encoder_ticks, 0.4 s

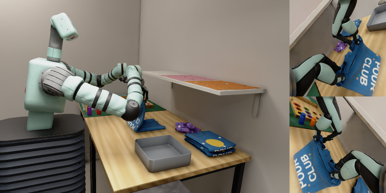R joints 68 33 -36 108 86 -119 81, 525 -47 961, -5 -2 -100, 92 40 -5, 1, tips 13 29 106, 18 41 105, 3 43 106. L joints 71 40 -42 110 88 -112 83, 521 60 960, -5 2 -100, -92 38 6, 1, tips 13 -30 105, 18 -44 106, 6 -43 105. Torso joints 201. Base. Camera 86 -1069 1242, 40 89 -22, 92 -40 4
2819,2420,1638,3274,3024,696,2971,1,13,29,106,18,41,105,3,43,106,2856,2501,1569,3298,3045,774,2994,1,13,-30,105,18,-44,106,6,-43,105,201,0,0,2048

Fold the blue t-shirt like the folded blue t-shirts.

2820,2421,1638,3277,3026,694,2974,0,17,66,85,15,19,93,5,28,98,2857,2503,1569,3301,3046,773,2996,0,17,-63,87,15,-20,93,4,-33,99,201,1,0,2048
